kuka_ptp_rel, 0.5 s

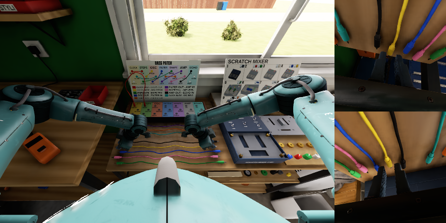R joints 87 22 -127 99 74 -90 -7, 396 -227 29, 0 -61 -80, 100 0 0, 17. L joints 82 27 -121 101 69 -95 -8, 391 237 30, -1 61 -80, -100 -1 0, 17. Torso joints 371. Base. Head 0 46. Camera 110 0 560, 70 0 -72, 0 -100 0

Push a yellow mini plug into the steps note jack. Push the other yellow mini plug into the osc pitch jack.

R: PTP_REL {A1 -1.84, A2 -0.41, A3 -0.33, A4 -1.91, A5 -1.06, A6 1.40, A7 -0.35}
L: PTP_REL {A1 -1.83, A2 -0.84, A3 -0.45, A4 -2.29, A5 -1.12, A6 1.26, A7 -0.31}
